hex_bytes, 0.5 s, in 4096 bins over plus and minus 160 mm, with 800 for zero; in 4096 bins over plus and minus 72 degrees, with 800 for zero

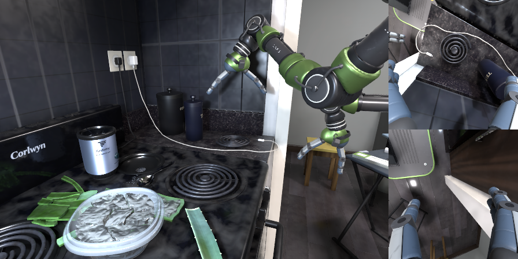R 471 400 789, -27 96 11, -88 -29 36, 126, tips 0 -75 146, 12 74 147, -12 74 147. L 154 142 853, 0 100 0, -100 0 6, 126, tips 0 102 127, 12 -101 129, -12 -101 129. Camera 1254, -1 31 95, 100 3 0

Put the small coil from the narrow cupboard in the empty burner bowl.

7FF752A238008008000008008008008008008008008008008047FFA3E800800800000800800800800800800800800800
